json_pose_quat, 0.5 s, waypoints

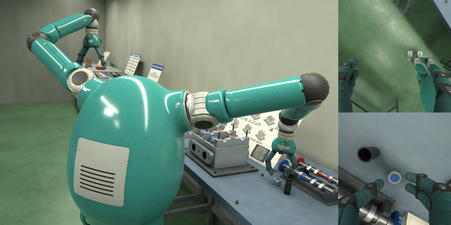R 288 -515 918, 1 0 -100, 8 100 0, 38, tips 0 -28 146, 12 27 147, -12 26 147. L 337 429 1256, 0 0 -100, 0 -100 0, 126, tips 0 75 145, 12 -74 147, -12 -74 147. Base. Camera -881 -451 1400, 91 33 -24, 36 -93 7
{"right": {"position": [0.288, -0.515, 0.918], "rotation": [0.003, 0.042, 0.999, 0.000], "gripper": 0.038, "thumb": [0.000, -0.028, 0.146], "index": [0.012, 0.027, 0.147], "middle": [-0.012, 0.026, 0.147]}, "left": {"position": [0.337, 0.429, 1.256], "rotation": [0.001, 1.000, 0.000, 0.002], "gripper": 0.126, "thumb": [0.000, 0.075, 0.145], "index": [0.012, -0.074, 0.147], "middle": [-0.012, -0.074, 0.147]}, "base": [0.000, 0.000, 0.000]}

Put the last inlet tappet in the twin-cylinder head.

{"right": {"position": [0.289, -0.515, 0.891], "rotation": [-0.002, 0.042, 0.999, -0.003], "middle": [-0.012, 0.027, 0.147]}}
